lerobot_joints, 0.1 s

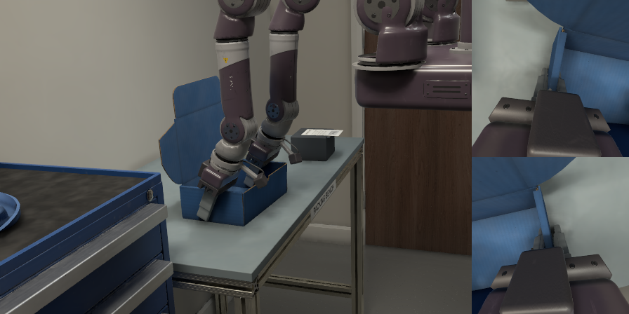R joints -27 63 30 83 42 -25 -15, 473 -49 805, 46 -9 -88, -3 -100 8, 17. L joints 1 56 42 83 0 -26 0, 468 194 803, 43 0 -90, 1 -100 0, 13. Torso joints 819. Base. Camera -207 1253 1266, 47 -84 -26, -88 -47 -6
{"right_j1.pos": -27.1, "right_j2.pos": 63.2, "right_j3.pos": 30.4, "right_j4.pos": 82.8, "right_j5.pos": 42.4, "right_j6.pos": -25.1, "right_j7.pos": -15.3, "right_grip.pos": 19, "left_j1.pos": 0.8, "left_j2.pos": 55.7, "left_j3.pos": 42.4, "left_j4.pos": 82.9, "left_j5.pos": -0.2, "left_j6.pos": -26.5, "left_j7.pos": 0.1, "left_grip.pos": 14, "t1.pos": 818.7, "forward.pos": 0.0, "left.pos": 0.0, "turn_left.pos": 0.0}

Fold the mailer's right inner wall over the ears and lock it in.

{"right_j1.pos": -27.6, "right_j2.pos": 66.1, "right_j3.pos": 29.4, "right_j4.pos": 81.1, "right_j5.pos": 44.9, "right_j6.pos": -26.3, "right_j7.pos": -16.8, "right_grip.pos": 15, "left_j1.pos": 0.9, "left_j2.pos": 56.6, "left_j3.pos": 43.0, "left_j4.pos": 82.3, "left_j5.pos": -0.8, "left_j6.pos": -28.8, "left_j7.pos": 0.2, "left_grip.pos": 7, "t1.pos": 816.8, "forward.pos": 0.1, "left.pos": 0.1, "turn_left.pos": 0.0}
